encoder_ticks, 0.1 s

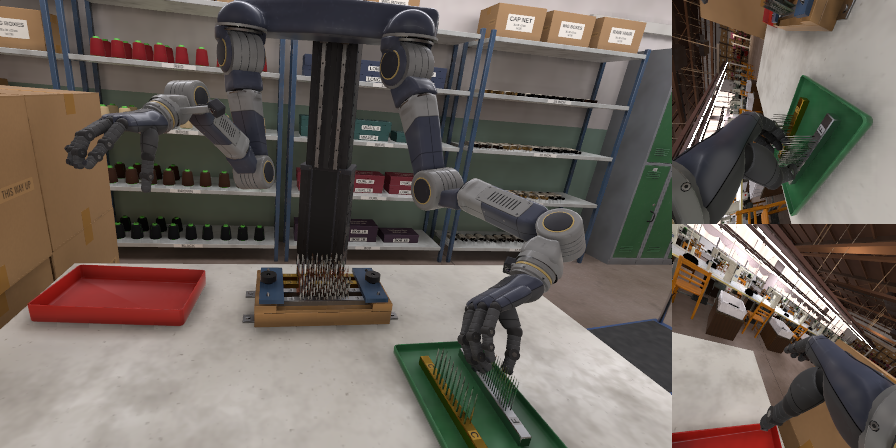R joints -48 12 52 119 -6 -59 0, 535 -211 263, 50 0 -87, 86 -16 49, 96, tips 15 -12 123, 21 106 124, 4 106 125, -13 107 122, -28 104 102. L joints 45 34 -8 52 56 -79 -133, 555 414 57, 56 10 -82, -24 97 -5, 30, tips 15 -25 124, 21 -69 125, 4 -69 125, -12 -70 122, -28 -72 109. Torso joints 710. Base. Camera 1058 249 417, -93 -17 -33, -20 98 8
1505,2188,2644,3398,1976,1376,2048,96,15,-12,123,21,106,124,4,106,125,-13,107,122,-28,104,102,2563,2438,1953,2642,2685,1149,537,30,15,-25,124,21,-69,125,4,-69,125,-12,-70,122,-28,-72,109,710,0,0,2048

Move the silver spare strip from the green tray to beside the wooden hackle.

1505,2188,2644,3399,1976,1376,2048,96,15,-12,123,21,106,124,4,106,125,-13,107,122,-28,104,102,2560,2445,1962,2580,2703,1172,490,30,15,-24,125,21,-69,126,4,-69,125,-12,-70,122,-28,-72,109,710,0,0,2048
